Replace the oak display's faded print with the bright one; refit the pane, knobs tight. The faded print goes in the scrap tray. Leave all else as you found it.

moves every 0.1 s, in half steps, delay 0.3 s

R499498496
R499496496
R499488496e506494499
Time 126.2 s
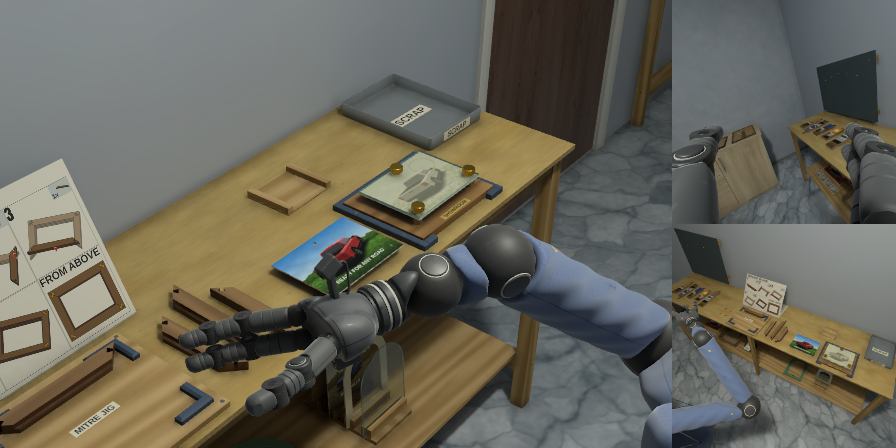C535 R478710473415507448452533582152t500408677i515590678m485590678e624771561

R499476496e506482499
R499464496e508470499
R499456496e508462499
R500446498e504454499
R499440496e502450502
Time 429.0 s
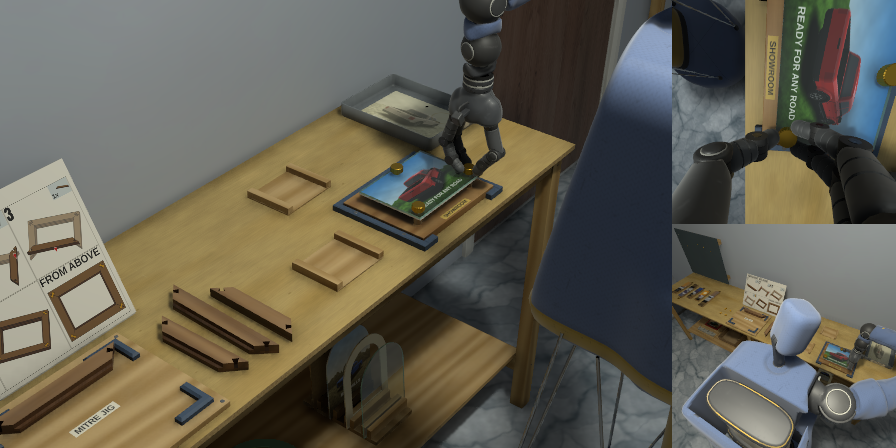C535 R573802735500600500421500561013t500483675i515518677m485519678e659683790

R500500498500498500500t500506497i500497499m500494498
R500500498500496500500t500499500i500499500m500499500
R500500498500492500500t500499500i500502500m500502500
R500500498500484500500t500498500i500503500m500503500
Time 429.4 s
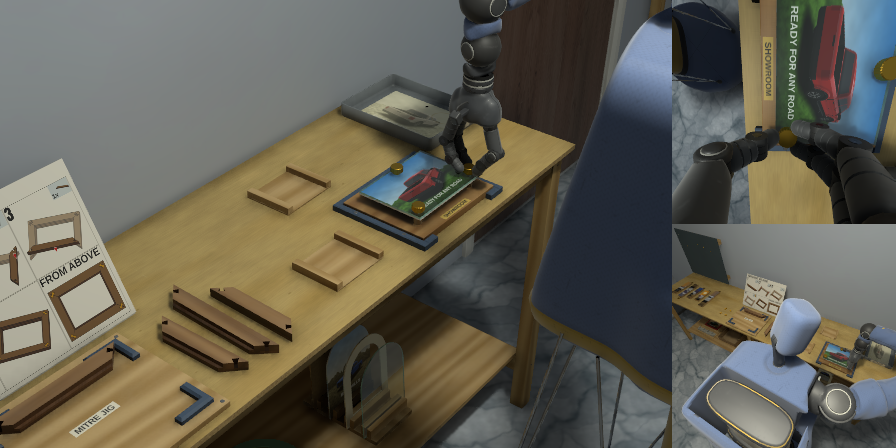C535 R573802735500600500424500565013t500483675i515518677m485519677e659683790

R502500498500454498500t500497500i500504500m500504500
R500498498500424498500e500498500
R500498498500406500500t500498500m500502500
R500496498500402500500t500498500i500501500m500502500e504492499
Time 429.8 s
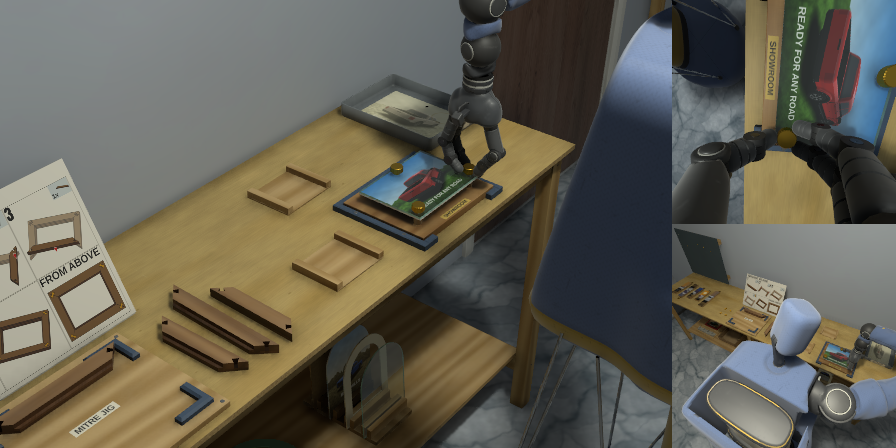C535 R573803735500600500418500557019t500480675i515520677m485521678e659683790

R502496498500402500500t500497501i500502501
R500496498500402500500t500497501i500502501e504494499
R500498498500402500500t500497501i500502501
R498496498500402500500i500502500m500501500e500496498
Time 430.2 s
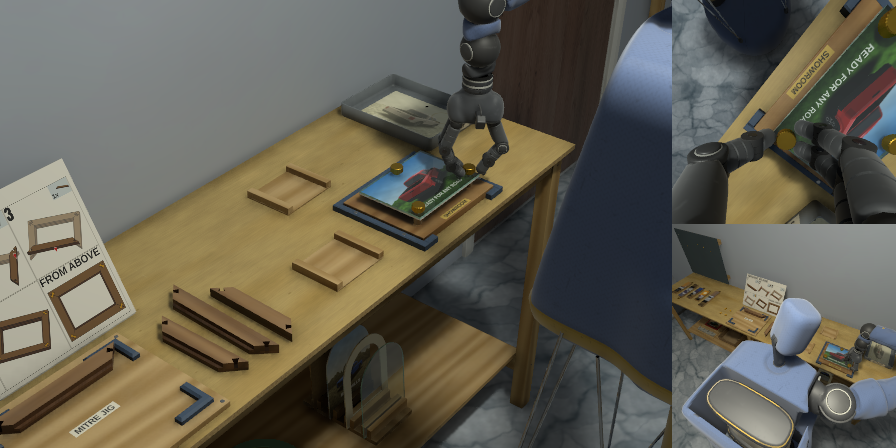C535 R573803735500600500400500493024t500477675i515523677m485524678e658682790

R499498496500402500500
R499498496500404500500i500501500e506496501
R502496498500404500500
R500496498502402500500e504494501
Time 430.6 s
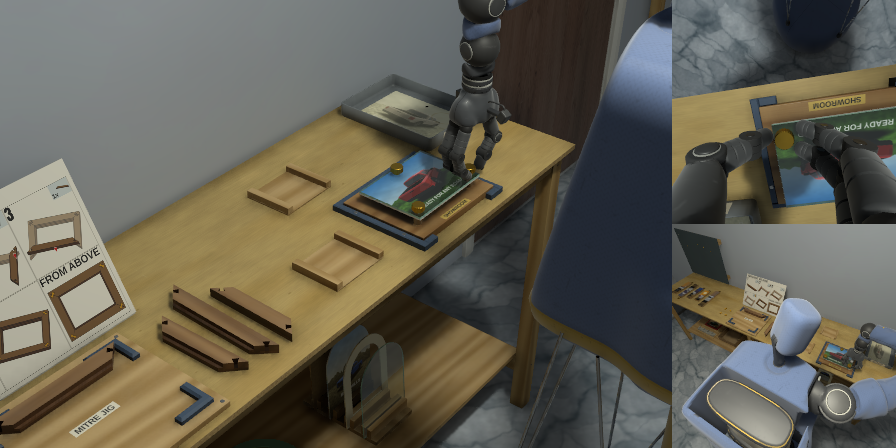C535 R573803735500600500429500430029t500474676i515525678m485525678e658681789

R500496498502402500500
R500496498500402500500e502496498
R500498498500402500500
R500498498500402500500e504498499
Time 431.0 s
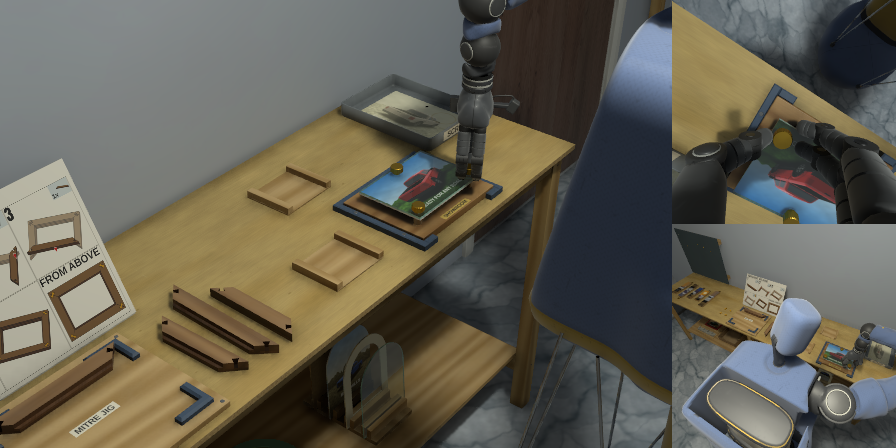C535 R573803735500600500492500400029t500474676i515525678m485526678e658680789

R500498498500404500500
R500496498500402500500e508496501
R502496498500402500500
R500496498500402500500e502494498
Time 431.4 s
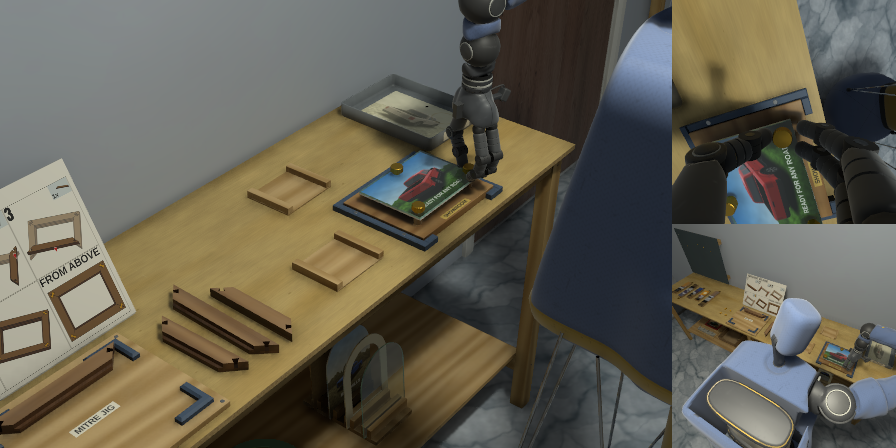C535 R573802735500600500559500419030t500474676i515525678m485526678e657678789

R500498498500404500500
R500498498500404500500
R502496498500402500500e502496498
R500496498500402500500
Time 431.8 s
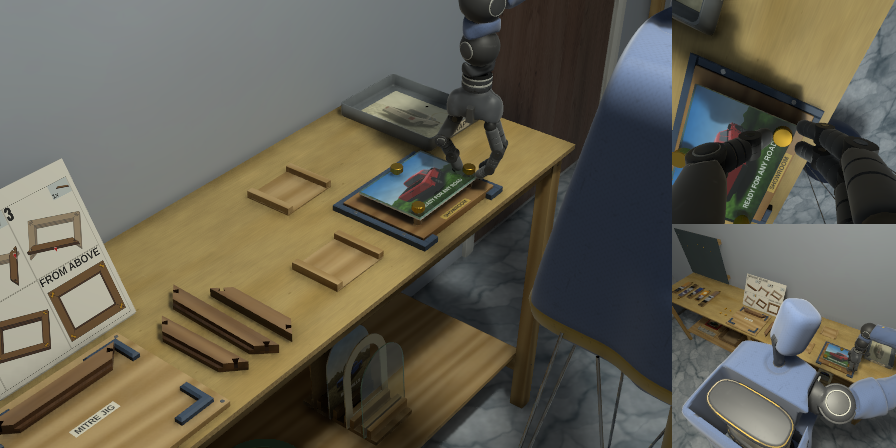C535 R573802736500600500595500469030t500474676i515525678m485526678e657677789

R500496498500402500500
R500498498500402500500e504496499
R500498498500402500500
R499496496500402500500
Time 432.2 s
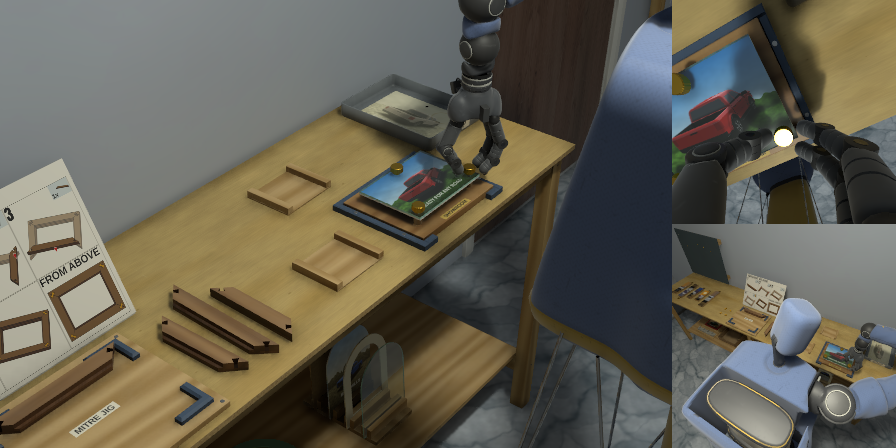C535 R572802736500600500589500546030t500474676i515525678m485526678e657675788

R500496498500402500500e504496499
R500496498500404500500
R500496498500414500500
R502498498500450500500e504498499
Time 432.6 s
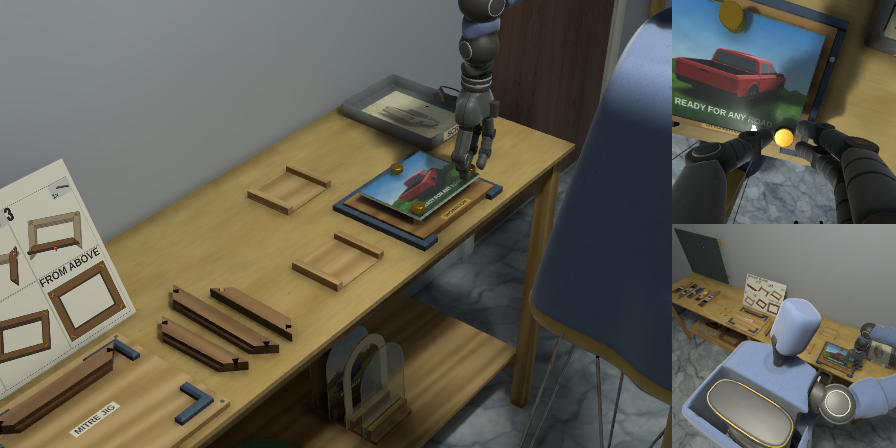C535 R572802736500600499545500589030t500474676i515525678m485526678e656674788

hold
hold
Ri500499500m500499500
Rt500504500i500496500m500496500
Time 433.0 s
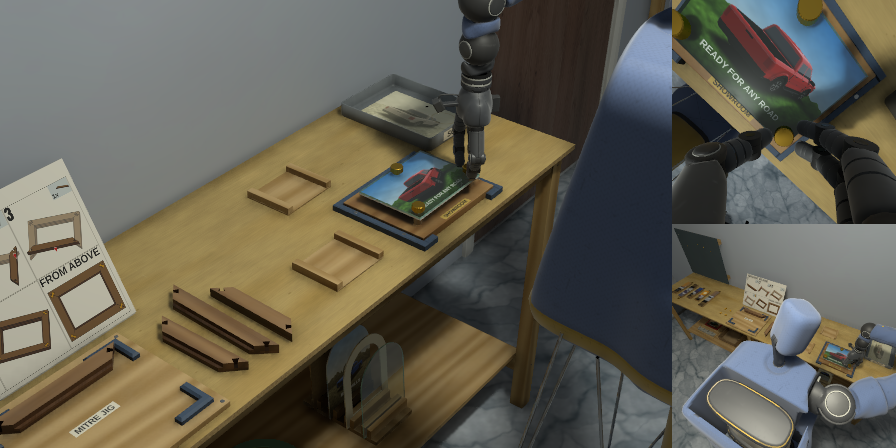C535 R573802736500600499489501599030t500474676i515525678m485526678e656673788

R499498496500502500500
Ri500496500m500496500
R500496498502504500500t500501500i500495500m500496500
Rt500499500m500496500
R500498498500502500500i500495500m500496500
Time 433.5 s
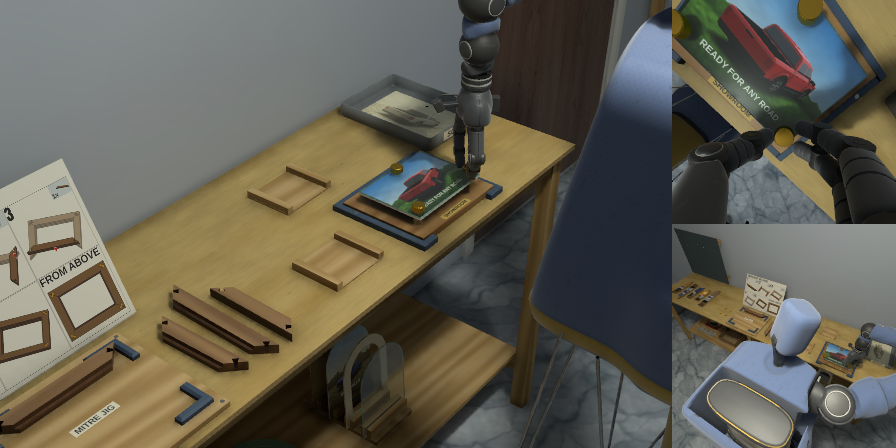C535 R572802736500600499490501599024t500476676i515523678m485523678e656673788

R500498498500502500500t500499500i500495500m500496500
Ri500495500m500496500
R501496496500502500500i500495500m500496500
R501498496500504500500i500501500m500495500
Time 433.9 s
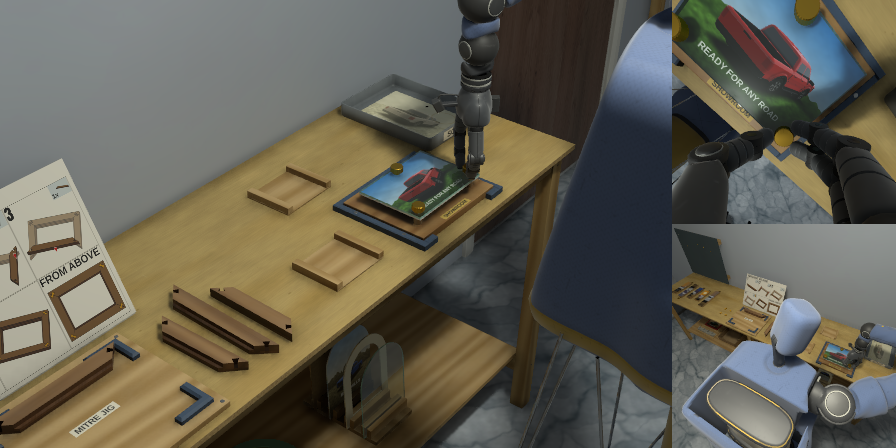C535 R572802736500600500492500600020t500476676i515517678m485518678e655672788

R499498496500510500500t500502500i500497499m500499500
R499498496500542500500t500508498i500493497m500495498
R502498498500576502500t500513495i500488495m500491495e508510501
R502498498500596502500t500514494i500488495m500488494
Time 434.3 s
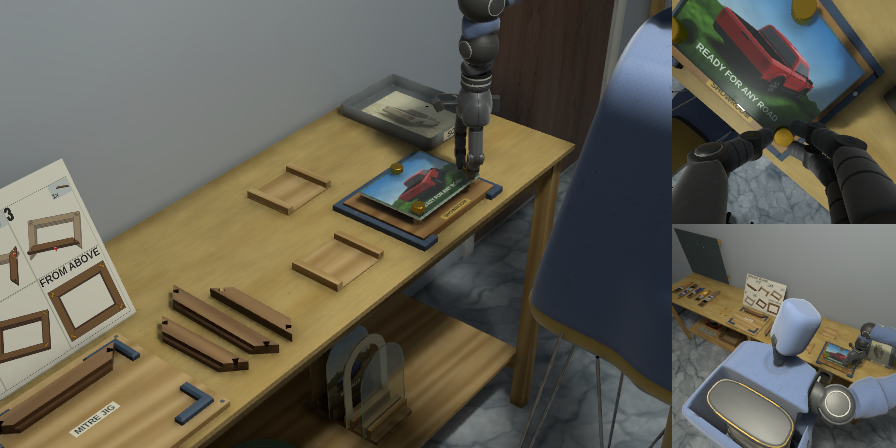C535 R572802736500600500495500600018t500475676i515516679m485515678e656673788

R502496498500600500500t500514495i500488496
R502496498500600500500m500489496e506510501
R499496496500600500500
R499496496500600500500
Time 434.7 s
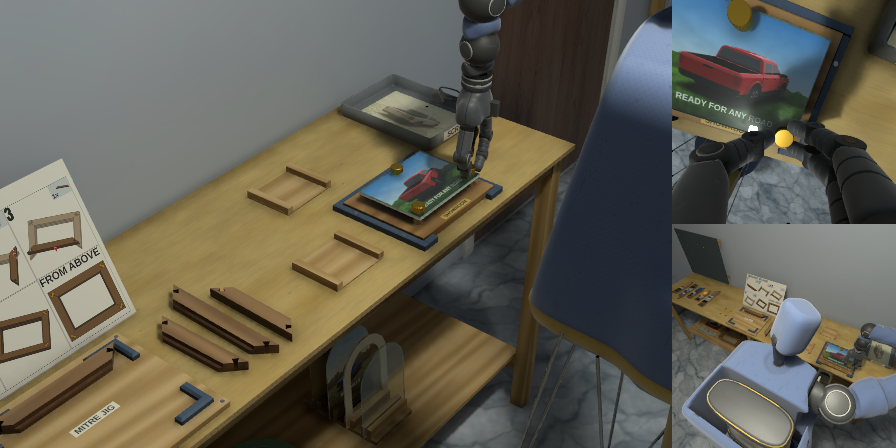C535 R572802736500600500539500592014t500478676i515514678m485514677e656674788

R502498498500600500500e509512503
R502498498500602500500
R499496496500602500500e509506503
R499496496500600500500
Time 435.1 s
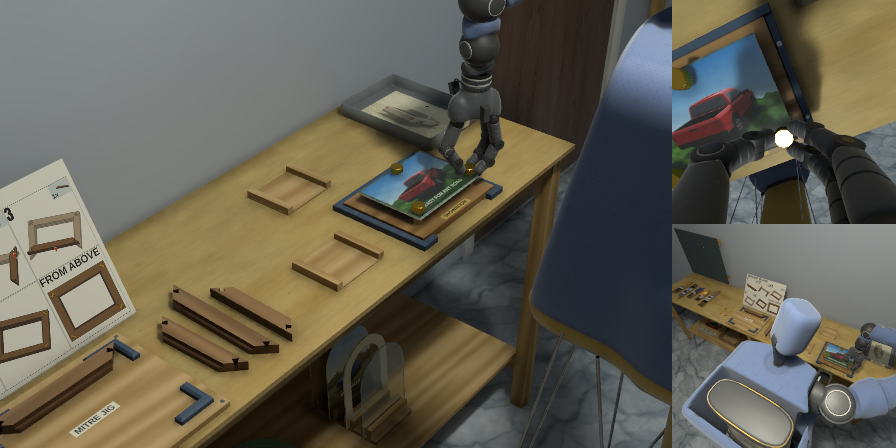C535 R572802736500600500594500534014t500478676i515513678m485514677e657676788

R500496498502600500500e502510502
R500498498502600500500e507506503
R499498496500600500500
R500496498500600500500
